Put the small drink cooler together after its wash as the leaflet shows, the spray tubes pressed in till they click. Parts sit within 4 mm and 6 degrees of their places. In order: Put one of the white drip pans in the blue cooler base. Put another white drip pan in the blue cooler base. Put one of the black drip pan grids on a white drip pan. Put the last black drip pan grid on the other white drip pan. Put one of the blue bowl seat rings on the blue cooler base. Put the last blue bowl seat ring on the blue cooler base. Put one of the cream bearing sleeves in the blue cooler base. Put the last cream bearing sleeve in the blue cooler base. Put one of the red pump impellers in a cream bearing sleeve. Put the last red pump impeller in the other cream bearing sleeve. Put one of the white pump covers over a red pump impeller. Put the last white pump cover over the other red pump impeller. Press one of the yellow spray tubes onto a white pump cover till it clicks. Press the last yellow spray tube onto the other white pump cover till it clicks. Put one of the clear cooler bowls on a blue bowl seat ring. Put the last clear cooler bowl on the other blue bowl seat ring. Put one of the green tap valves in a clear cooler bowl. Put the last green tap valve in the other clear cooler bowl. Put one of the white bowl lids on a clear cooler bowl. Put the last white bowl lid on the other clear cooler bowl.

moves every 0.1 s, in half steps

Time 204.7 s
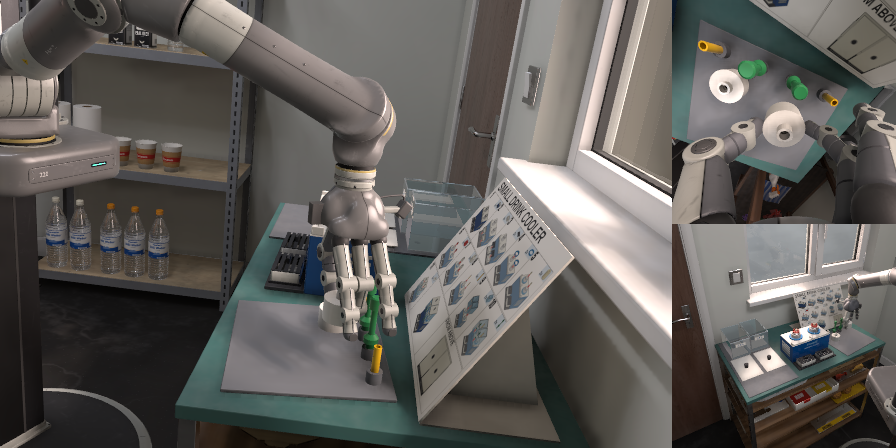C518 R513594472502600498540497408051t500461676i530598675m500536678r470598675e419494484

R506422586500498502500
R505430596500496500500
R507442605
R506448609501498502500
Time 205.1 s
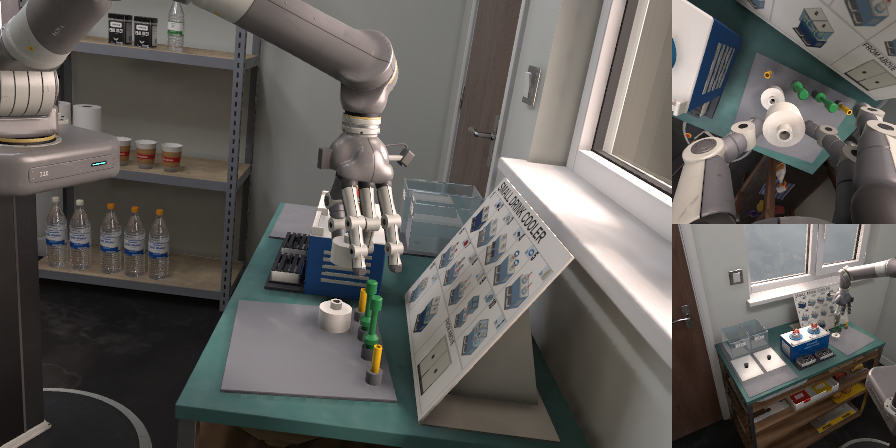C518 R514579494502600497542497409051t500461676i530598675m500536678r470598675e418483493

R507452613501498502500e508474541
R507454613500498500500e509478539
R506454611500496500500
R505458613
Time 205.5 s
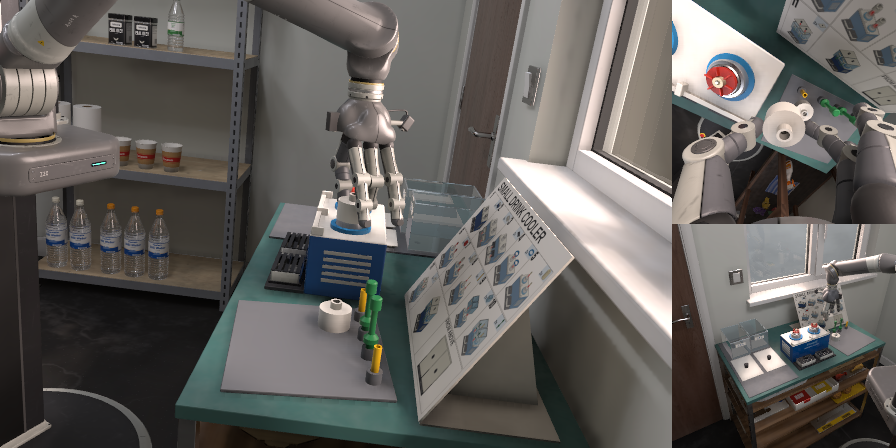C518 R516569519501600497544497410051t500461676i530598675m500536678r470598676e420477503

R509466613502498500500
R507480607502498500500
R505500580e518504527
R502516550500498500500e516512512
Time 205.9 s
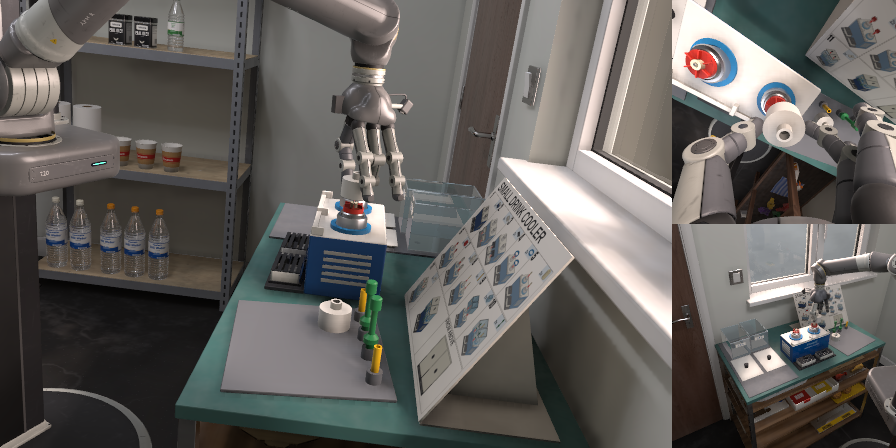C518 R517565539501600497545497411051t500461676i530598675m500536678r470598676e424475512

R502518525e511508505
R501508511
hold
hold
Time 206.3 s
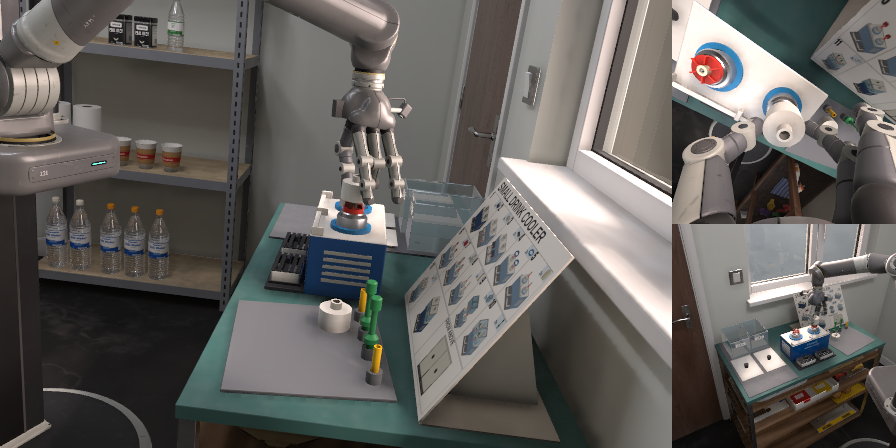C518 R517568542501600497545497411051t500461676i530598675m500536678r470598676e425476513

hold
hold
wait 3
R498506501
R496510501499500498500
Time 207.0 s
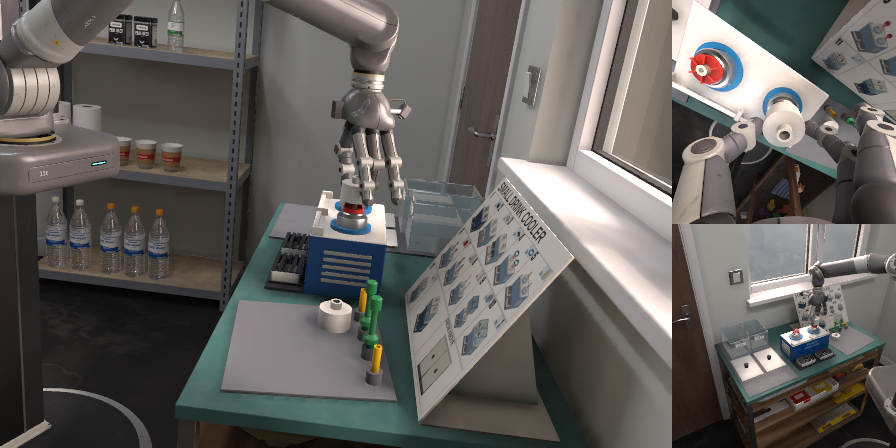C518 R517568542501600498545497411051t500461676i530598675m500536678r470598676e425476513

R498516500
R498518500
R500522500
R500520500
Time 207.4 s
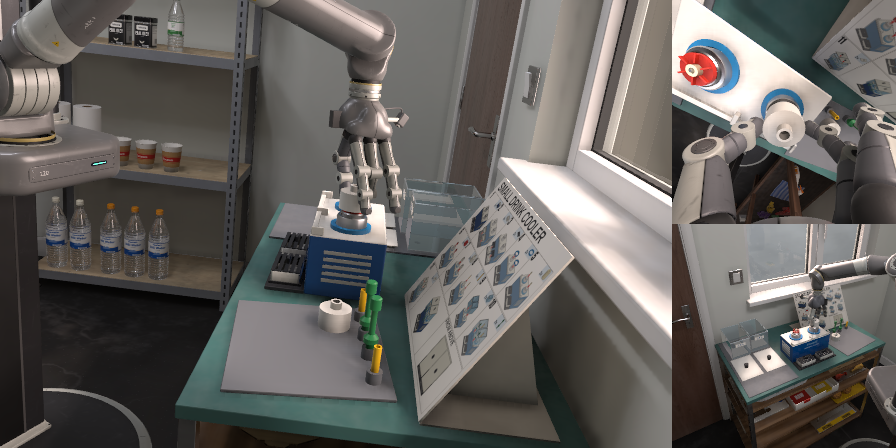C518 R517573542502600497545496411051t500461676i530598675m500536678r470598676e425477513

R500516500
R500512500
R500510500
R500508500
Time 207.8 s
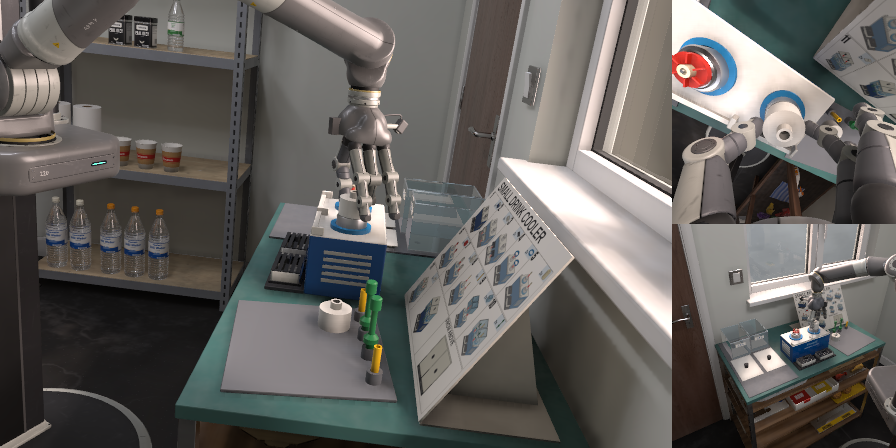C518 R517576542502600497545496411051t500461676i530598675m500536678r470598676e426478512

hold
R498502500
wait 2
R500502500
hold
Rt500504499m500493498
Rt500501500m500498500
Rt500499500m500501500
Rt500498500m500502500
